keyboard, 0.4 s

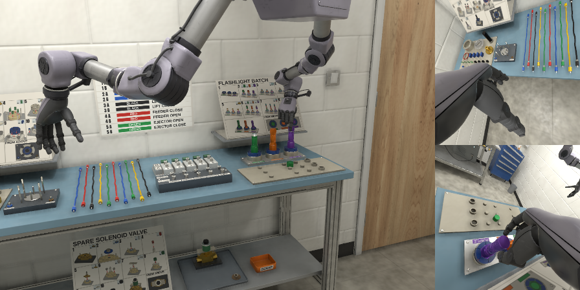R 333 393 1630, -2 100 1, -38 0 -93, 22, tips 15 21 124, 23 72 125, 5 43 74, -11 40 66, -27 37 59. L -431 261 964, 32 93 -19, 78 -37 -51, 96, tips 15 12 123, 26 -105 124, 5 -106 125, -16 -106 122, -40 -102 103. Base. Camera 1402, -1 28 96, 100 3 0

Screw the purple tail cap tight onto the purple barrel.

R> a1 r1 s2 q26
